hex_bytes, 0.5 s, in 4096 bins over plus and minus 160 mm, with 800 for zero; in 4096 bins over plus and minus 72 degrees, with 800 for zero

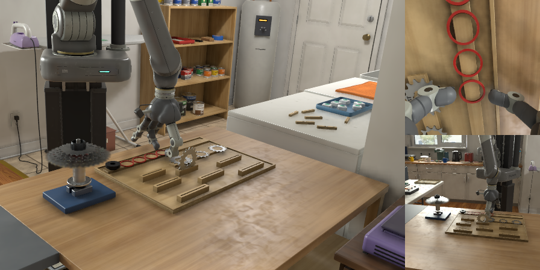R -91 507 1296, 0 100 0, -61 0 79, 46, tips 0 -36 158, 30 122 160, 0 33 160, -30 122 160. Base. Camera 529, 2 32 95, 100 -7 0

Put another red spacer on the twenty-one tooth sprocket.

80380181B800800800B25800800800800800800800800800800800800800800800
